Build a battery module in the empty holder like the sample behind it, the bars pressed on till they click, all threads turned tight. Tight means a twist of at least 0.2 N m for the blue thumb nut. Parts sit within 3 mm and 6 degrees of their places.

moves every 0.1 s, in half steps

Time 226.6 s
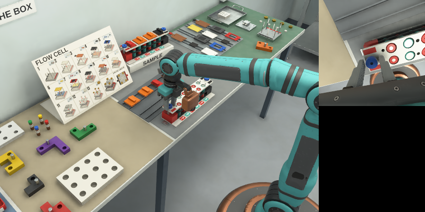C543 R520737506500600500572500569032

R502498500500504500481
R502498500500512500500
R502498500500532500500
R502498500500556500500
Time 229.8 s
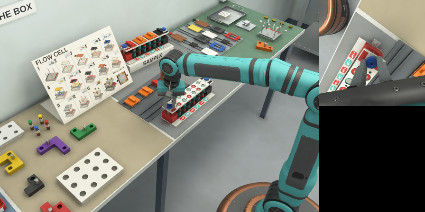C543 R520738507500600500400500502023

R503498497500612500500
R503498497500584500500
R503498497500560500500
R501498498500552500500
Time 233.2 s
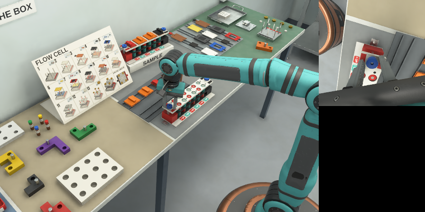C543 R520737506501600500401501512033

R502498500500358500500
R502498500500358500500
R502498500498358500500
R502498500498358500500
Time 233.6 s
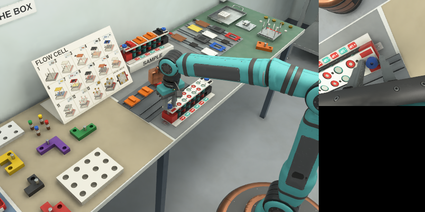C543 R520738506501600500422501437033

R504498499498358500500
R504496499500358502500
R504496499500358502500
R502496500500360500500
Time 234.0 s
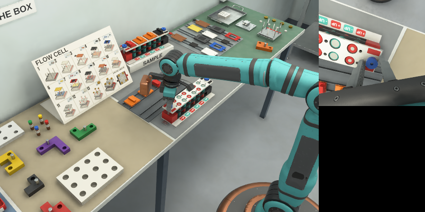C543 R520737506500600501491501400033

R502498500500360500500
R502498500498358500500
R502498500498358500500
R502498500498358500500
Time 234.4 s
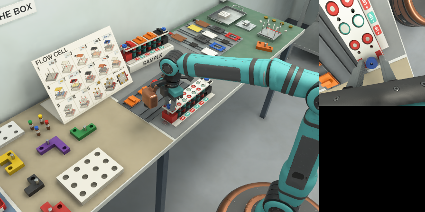C543 R520738506500600500565500424033

R502498500500358500500
R502498500500358500500
R502496500500358500500
R502496500500358500500
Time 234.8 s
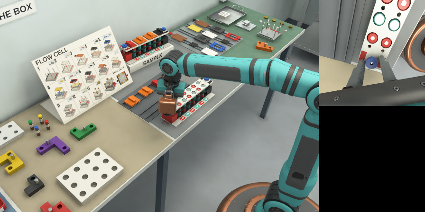C543 R520738506500600500600500494033

R502496500500362498500
R502498500500378498500
R502498500500400500500
R502498500500428500500
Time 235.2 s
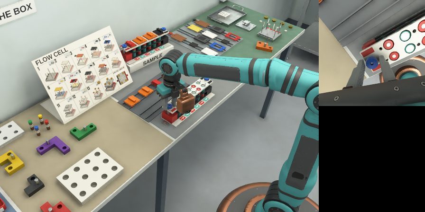C543 R520738506500600500582500557033

R504498499500452500500
R504498499500474500500
hold
hold
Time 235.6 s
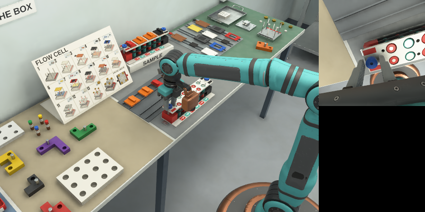C543 R520738506500600500572500569033

R502496500
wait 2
R502498500500504500481
R502498500500512500500
R502498500500532500500
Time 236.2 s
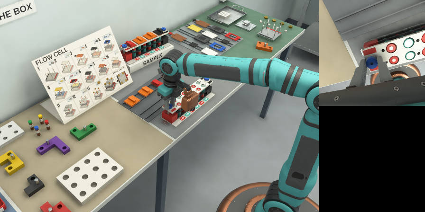C543 R520737506500600500574500568024

R502498500502556500500
R502498500502588500500
R502498500502616500500
R502498500502632500500
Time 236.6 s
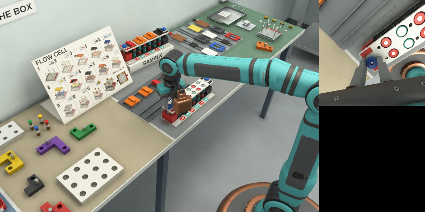C543 R520737506500600500592500540024

R502498500500638500500
R504498499500640500500
R504498499500642500500
R504498499500642500500
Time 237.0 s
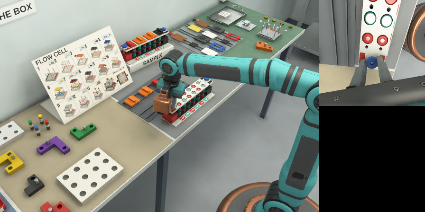C543 R520738506500600500594500465024

R504498499500638500500
R504498499500612500500
R504498499500584500500
R504498499500562500500
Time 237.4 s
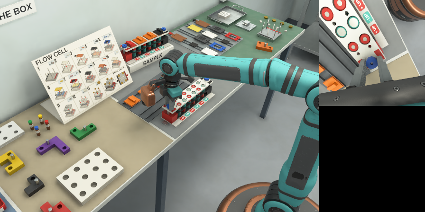C543 R520738506500600500542500409024

R504498499500552500500
R504498499500548500500
R504498499500552500500
R504498499500576500500
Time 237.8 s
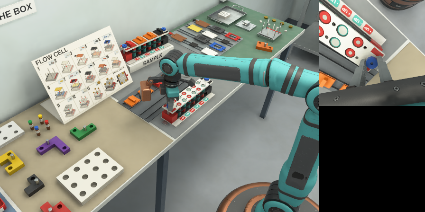C543 R520738506500600500514500401024

R504498499500604500500
R504498499500626500500
R504498499500638500500
R504496499500640500500
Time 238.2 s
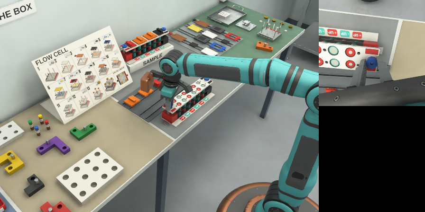C543 R520738506500600500453500412024

R504496499500636500500
R504496499500612500500
R504496499500584500500
R504496499500562500500
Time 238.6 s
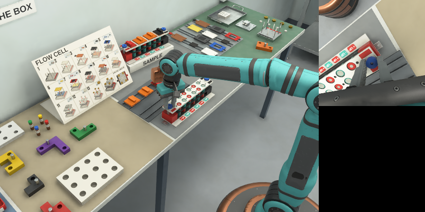C543 R520738506500600500408500460024

R504496499500552500500
R504496499500548500500
R504496499500552500500
R504496499500576500500
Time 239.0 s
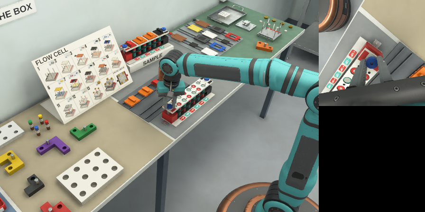C543 R520738506500600500401500489024

R504496499500600500500
R504496499500598500500
R504496499500578500500
R504496499500560500500
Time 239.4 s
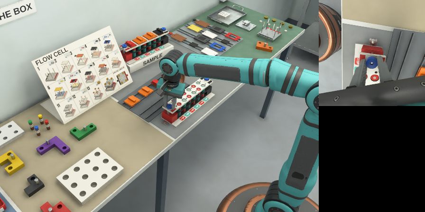C543 R520738506500600500408500538024

R504496499500550500500
R504496499500548500500
R502498500500492500500
hold
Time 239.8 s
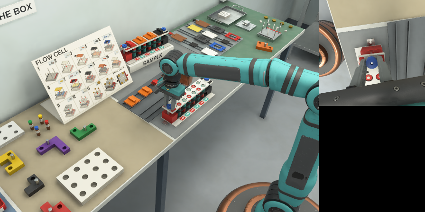C543 R520738506500600500419500558024

hold
hold
hold
R502498500500510500500
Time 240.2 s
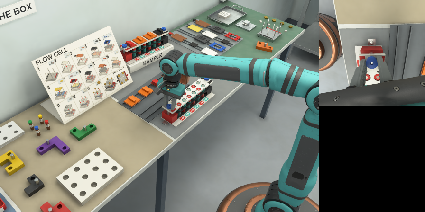C543 R520738506500600500413500549024

R502498500500522500500
R502498500500532500500
R502498500500534500500
R502498500500532500500
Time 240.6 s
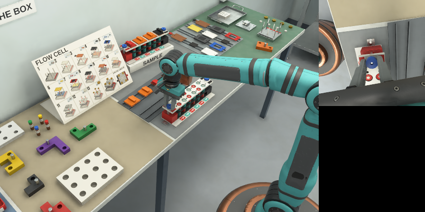C543 R520738506500600500419500558024

R502498500500526500500
R502498500500520500500
R502498500500514500500
hold
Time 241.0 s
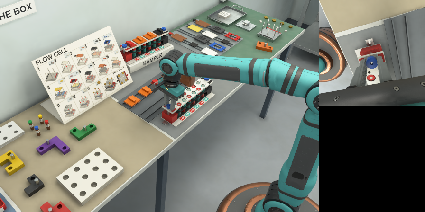C543 R520738507500600500429500570023

hold
hold
hold
R502498500500508502500
R502498500500514502500
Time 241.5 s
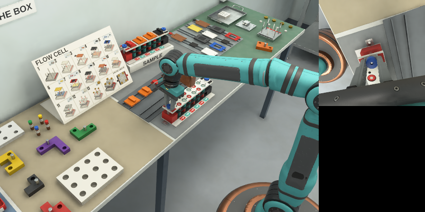C543 R520738507500600500430500572023

R502498500500518500500
R502498500500516500500
R502498500500514500500
R502498500500510500500
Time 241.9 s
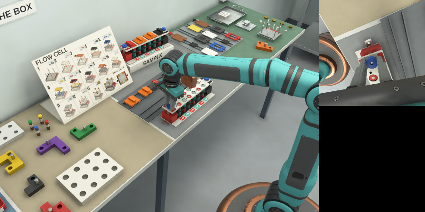C543 R520738507500600500436500577023

hold
hold
hold
R502498500500516500500
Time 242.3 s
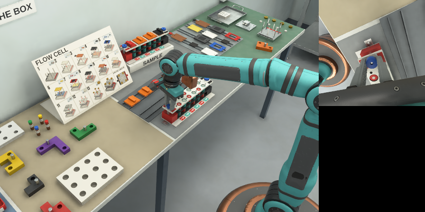C543 R520738507500600500438500578023

R502498500500528500500
R502498500500534500500
R502498500500532500500
R502498500500524500500
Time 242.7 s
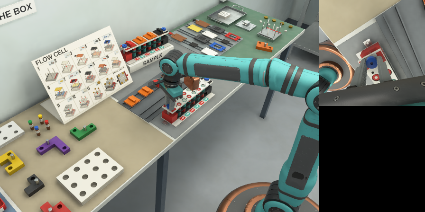C543 R520738507500600500450500587023

R502498500500518500500
hold
hold
hold
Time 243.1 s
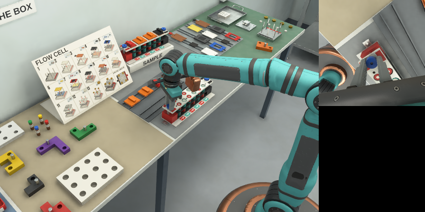C543 R520738507500600500456500590023

hold
R502496500500502502517
hold
hold
R502498500500502500500
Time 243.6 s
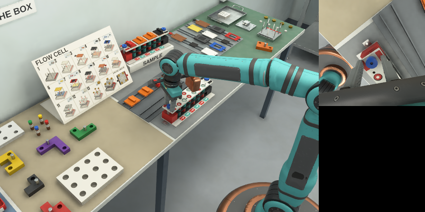C543 R520738507500600500457500590040

R502484500
R502460500
R486442510
R454438530
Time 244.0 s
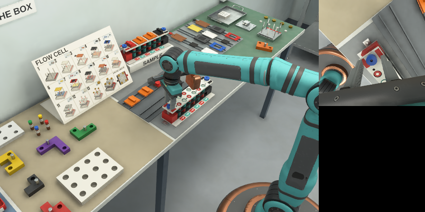C543 R520735507500600500457500590040

R425452547500492500500
R411470557500478500500
R407484558500466500500
R402490563500460502500
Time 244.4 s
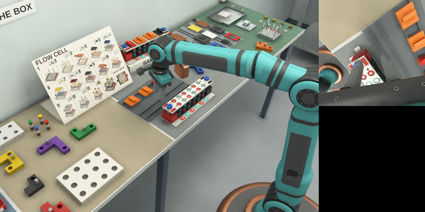C543 R507727515500600500449500586040

R395496567500458502500
R390502570500456502500
R390514570500460502500
R395528567500468502500
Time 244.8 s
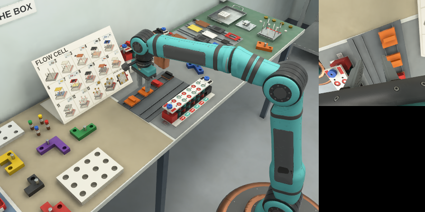C543 R492727525500600500432500573040

R416546554500480502500
R447560536
R475558516
R493544506
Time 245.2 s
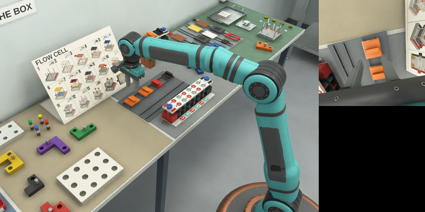C543 R478736534500600500424500565040

R500526500
hold
hold
hold
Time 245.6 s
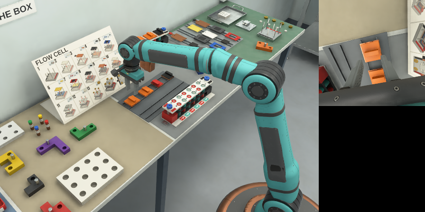C543 R478740534499600500424500565040

hold
R502510500500500500512
R502526500
R502540500
R502548500
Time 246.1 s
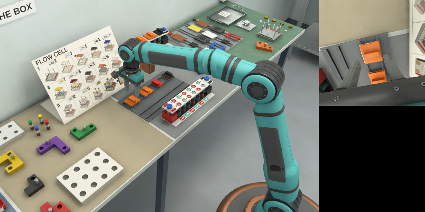C543 R478743534500600500424500565052

R503550497
R502548500
R502532500
R502516500
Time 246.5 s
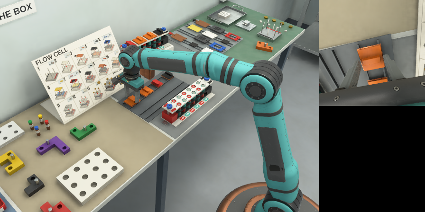C543 R478752534500600500424500565052

hold
hold
hold
R502498500500500498477
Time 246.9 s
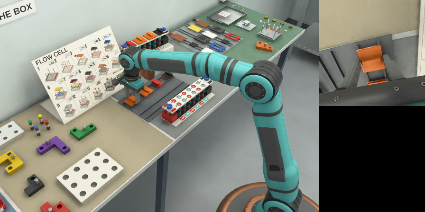C543 R478752534500600500424500565052

hold
hold
hold
R502494500
R502476500
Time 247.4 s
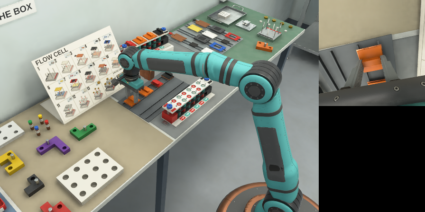C543 R477752534500600500424501565039

R504452499
R510416498
R522390497
R546382495
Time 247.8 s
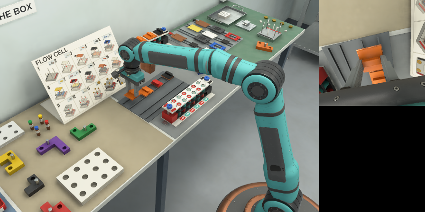C543 R478742534501600500424501565039

R574390490
R602420487
R624450484500502500500
R633476482
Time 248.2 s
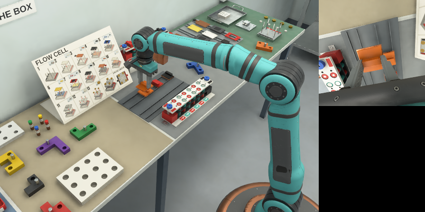C543 R495727531500600500424500565039

R640488482
R642494482502502500500
R644496481
R642502482500502500500
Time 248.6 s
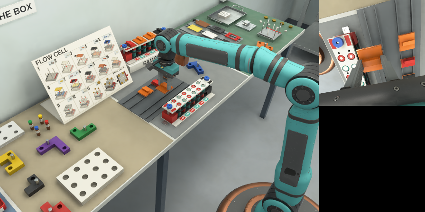C543 R518727528500600500425500566039

R635508481500502498500
R614520484500502498500
R588528489
R554528493
